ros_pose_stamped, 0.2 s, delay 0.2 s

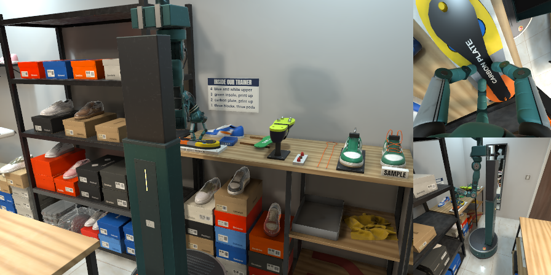R 371 71 63, -10 0 -100, -53 85 5, 32, tips 0 -21 151, 25 15 154, -19 11 152. Base. Camera -1141 -853 559, 84 47 -27, 48 -87 -3
pose: {position: {x: 0.3710, y: 0.0705, z: 0.0631}, orientation: {x: 0.278, y: -0.959, z: -0.015, w: 0.046}}
gripper: {position: 0.0318}
thumb: {thumb_x: 0.0000, thumb_y: -0.0212, thumb_z: 0.1513}
index: {index_x: 0.0254, index_y: 0.0147, index_z: 0.1537}
middle: {middle_x: -0.0191, middle_y: 0.0110, middle_z: 0.1519}
base: {forward: 0.0000, left: 0.0000, turn_left: 0.000}

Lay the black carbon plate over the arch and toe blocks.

pose: {position: {x: 0.3711, y: 0.0706, z: 0.0635}, orientation: {x: 0.278, y: -0.959, z: -0.014, w: 0.046}}
gripper: {position: 0.0584}
thumb: {thumb_x: 0.0000, thumb_y: -0.0383, thumb_z: 0.1527}
index: {index_x: 0.0324, index_y: 0.0187, index_z: 0.1525}
middle: {middle_x: -0.0337, middle_y: 0.0192, middle_z: 0.1529}
